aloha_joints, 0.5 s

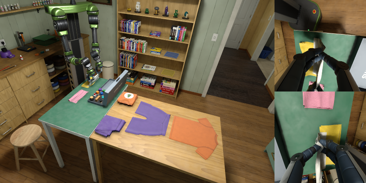R joints 3 4 107 14 -84 155, 503 -231 883, -17 -6 -98, -90 -39 18, 0, tips 0 -6 146, 12 6 147, -12 4 147. L joints -41 14 98 -26 -94 -126, 456 -72 901, -16 -6 -99, 94 31 -17, 0, tips 0 5 146, 12 -4 147, -12 -4 147. Torso joints 658. Base. Camera 1856 -1167 1895, -48 66 -58, 78 62 6
[-0.719, 0.237, 1.706, -0.447, -1.644, -2.205, 0.00, 0.000, 0.005, 0.146, 0.012, -0.004, 0.147, -0.012, -0.004, 0.147, 0.061, 0.065, 1.873, 0.236, -1.469, 2.712, 0.00, 0.000, -0.006, 0.146, 0.012, 0.006, 0.147, -0.012, 0.004, 0.147, 0.658, 0.000, 0.000, 0.000]

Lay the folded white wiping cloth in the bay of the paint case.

[-0.674, 0.255, 1.597, -0.443, -1.537, -2.206, 0.00, 0.000, -0.023, 0.128, 0.012, 0.017, 0.135, -0.012, 0.019, 0.135, 0.047, 0.098, 1.769, 0.240, -1.381, 2.707, 0.00, 0.000, 0.021, 0.129, 0.012, -0.015, 0.135, -0.012, -0.018, 0.135, 0.658, 0.000, 0.000, 0.000]
